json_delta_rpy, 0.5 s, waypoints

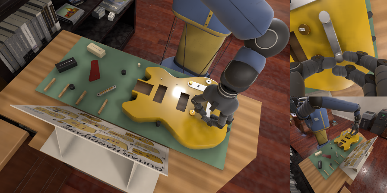R 741 294 79, 0 1 -100, 15 99 1, 1, tips 0 -16 159, 15 17 161, -15 -3 155. Base. Camera 1154 244 716, -47 -24 -85, -56 82 8

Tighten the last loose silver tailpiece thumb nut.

{"arm": {"position": {"x": -0.3, "y": 1.0, "z": -2.0}, "rotation": {"roll": -0.2, "pitch": -0.3, "yaw": -4.8}, "thumb": {"thumb_x": 0.0, "thumb_y": 16.1, "thumb_z": -10.2}, "index": {"index_x": 0.0, "index_y": -18.7, "index_z": -10.0}, "middle": {"middle_x": 0.0, "middle_y": -1.7, "middle_z": -1.3}}}
